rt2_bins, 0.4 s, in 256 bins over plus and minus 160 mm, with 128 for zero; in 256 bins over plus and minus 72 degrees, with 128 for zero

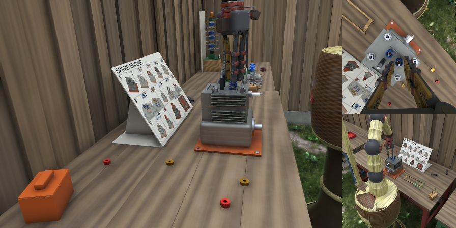R 479 289 225, -1 0 -100, -71 71 0, 27. Base. Camera 405 1088 381, 31 -89 -33, -95 -31 -7

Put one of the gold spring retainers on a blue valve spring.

0 158 162 167 128 128 119 190 128 128 128
